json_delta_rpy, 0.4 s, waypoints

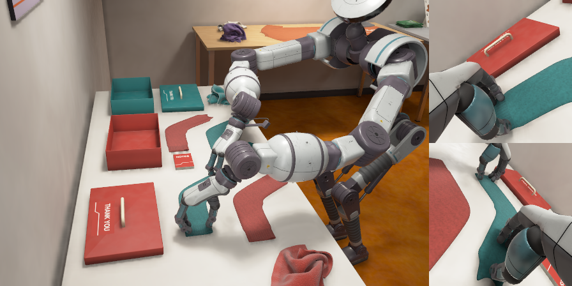R 824 263 21, 1 -1 -100, 91 42 0, 46, tips 21 25 153, 30 91 155, 5 91 154. L 997 508 21, 1 0 -100, -99 13 -1, 41, tips 21 -27 153, 30 -89 155, 6 -89 155. Base. Camera 1267 1401 789, -29 -83 -47, -95 32 2

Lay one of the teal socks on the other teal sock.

{"right": {"position": {"x": 0.1, "y": 0.0, "z": -2.3}, "rotation": {"roll": -0.1, "pitch": 0.1, "yaw": 0.0}, "grip": 0.36, "thumb": {"thumb_x": 0.8, "thumb_y": 3.1, "thumb_z": -0.1}, "index": {"index_x": 0.0, "index_y": -3.0, "index_z": 0.0}, "middle": {"middle_x": 0.0, "middle_y": 0.1, "middle_z": 0.0}}, "left": {"position": {"x": 0.4, "y": -0.2, "z": -4.2}, "grip": 0.31, "thumb": {"thumb_x": 0.1, "thumb_y": -3.4, "thumb_z": -0.6}, "index": {"index_x": 0.0, "index_y": 2.6, "index_z": -0.5}, "middle": {"middle_x": -0.7, "middle_y": 2.7, "middle_z": -0.1}}}
